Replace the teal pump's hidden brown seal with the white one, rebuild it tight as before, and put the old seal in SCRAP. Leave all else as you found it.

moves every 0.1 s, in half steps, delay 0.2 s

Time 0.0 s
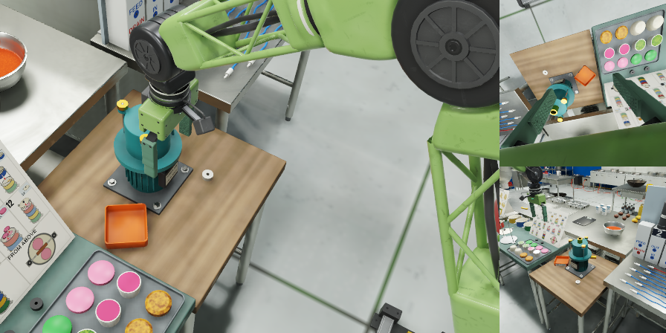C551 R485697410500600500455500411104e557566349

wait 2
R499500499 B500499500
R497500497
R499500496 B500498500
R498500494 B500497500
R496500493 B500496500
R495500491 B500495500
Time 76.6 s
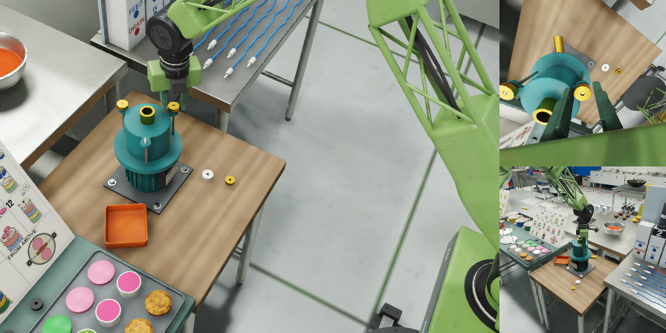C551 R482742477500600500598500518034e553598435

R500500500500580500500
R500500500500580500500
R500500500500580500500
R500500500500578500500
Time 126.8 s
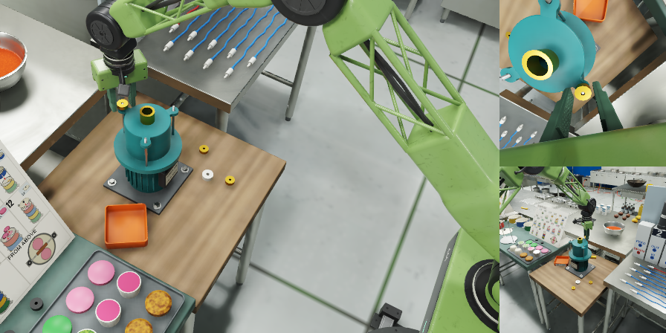C551 R453743476500600500406500465034e537613433

R500500500500578500500
R500500500500578500500
R499500499500580500500
R500500500500580500500
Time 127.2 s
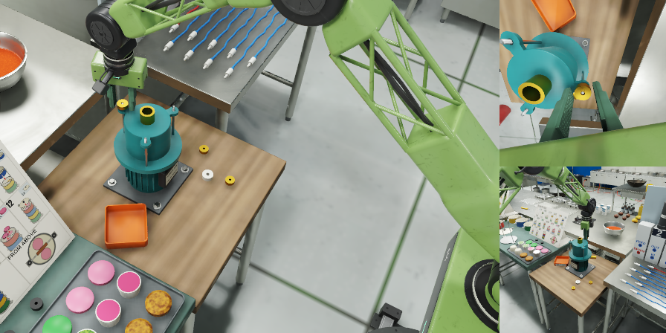C551 R453742476500600500403500524034e537613433

R500500500500580500500
R500500500500580500500
R500500500501580499500
R500500500501580499500
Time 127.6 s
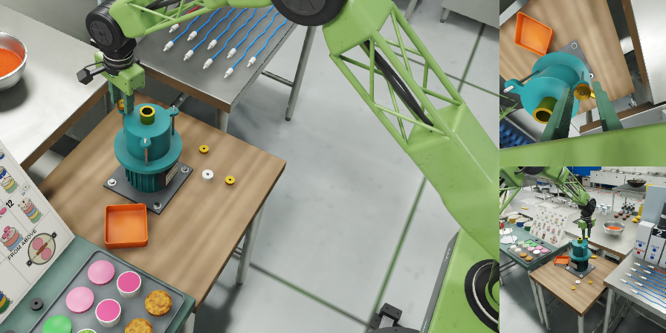C551 R453743476500600500435500576034e537613433

R500502500500578500500
R500500500500578500500
R500498500500556500500
R500500500500522500500
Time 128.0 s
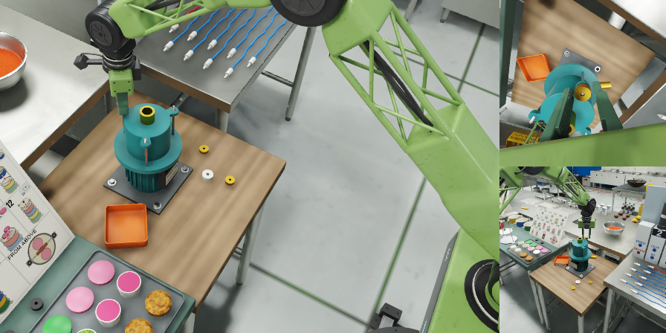C551 R453743476500600500490500599034e537613433

R501500501500504500500
R500500500500500500466
hold
hold
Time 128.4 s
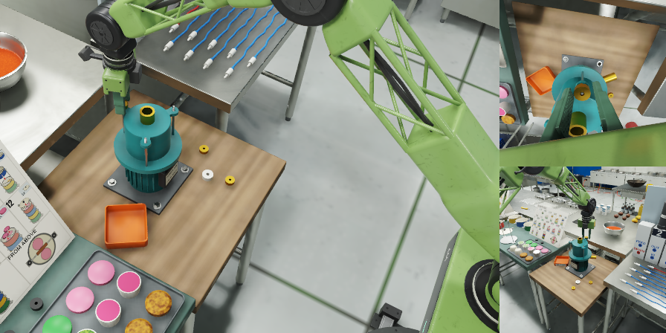C551 R453742476500600500508500600034e537613433

hold
hold
hold
hold
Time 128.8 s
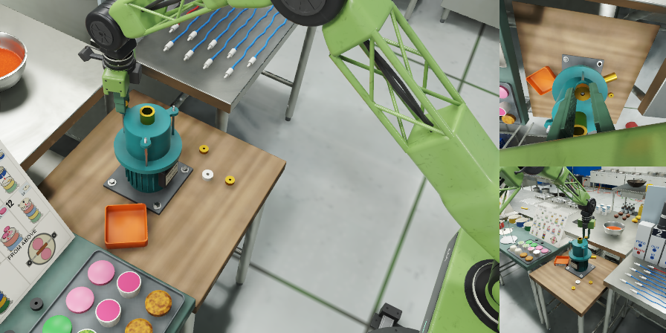C551 R453743476500600500507500600023e537613433

R500500500500476500500
R500500500500444500500
R500500500500426500500
R500500500500420500500
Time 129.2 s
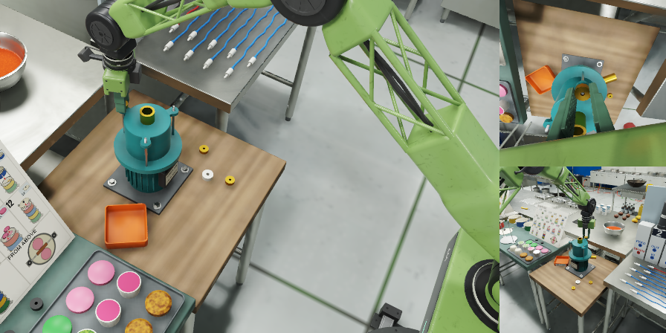C551 R453743476500600500494500600023e537613433

R500500500500420500500
R500500500499422501500
R500500500499422501500
R500500500500422500500
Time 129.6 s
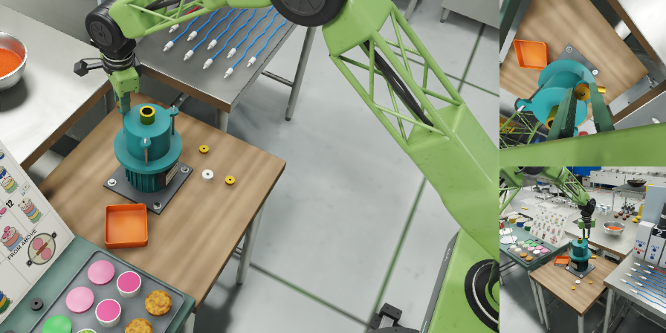C551 R453743476500600500439500579023e537613433

R500500500500422500500
R500500500500420500500
R500500500500420500500
R500500500499422501500
